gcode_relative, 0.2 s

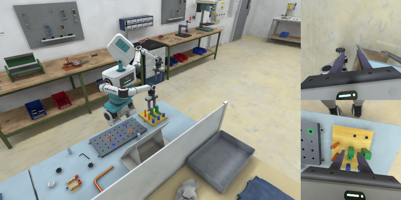R 429 29 106, 0 0 -100, 22 97 0, 50. L 201 470 183, 0 0 -100, 98 17 0, 50. Base. Camera 1269 -1079 1147, -51 66 -56, 80 60 -2

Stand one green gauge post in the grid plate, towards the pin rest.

T1 G91 G1 X0.5 Y-0.4 Z-17.2
